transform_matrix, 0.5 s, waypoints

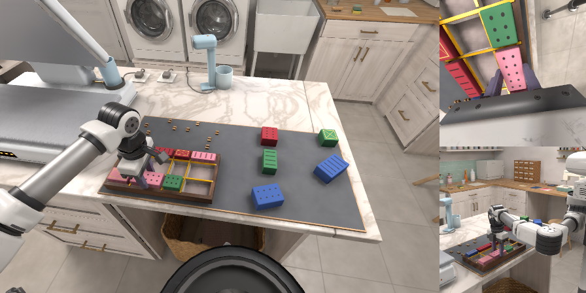R 544 274 935, 0 0 -100, -100 0 0, 42. Base. Head 9 49. Camera 247 12 1451, 65 10 -75, 15 -99 0
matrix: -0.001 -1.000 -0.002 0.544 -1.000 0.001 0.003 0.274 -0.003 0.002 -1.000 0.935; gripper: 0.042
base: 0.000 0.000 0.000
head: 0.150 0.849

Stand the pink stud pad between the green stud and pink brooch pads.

matrix: -0.001 -1.000 -0.002 0.544 -1.000 0.001 0.004 0.274 -0.004 0.002 -1.000 0.932; gripper: 0.052
